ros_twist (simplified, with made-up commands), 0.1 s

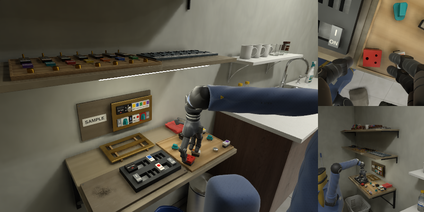R 495 -47 69, 1 0 -100, 70 -72 1, 73, tips 0 -49 176, 15 47 178, -15 47 178. Base. Camera -209 233 602, 91 -17 -38, -17 -98 2

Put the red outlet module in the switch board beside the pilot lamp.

twist: {linear: {x: 0.016, y: -0.012, z: -0.071}, angular: {x: 0.00, y: 0.00, z: 0.00}}
gripper: {position: 0.050}
thumb: {thumb_x: 0.000, thumb_y: 0.000, thumb_z: 0.000}
index: {index_x: 0.000, index_y: 0.000, index_z: 0.000}
middle: {middle_x: 0.000, middle_y: 0.000, middle_z: 0.000}
cmd_vel: {linear: {x: 0.000, y: 0.000}, angular: {z: 0.00}}
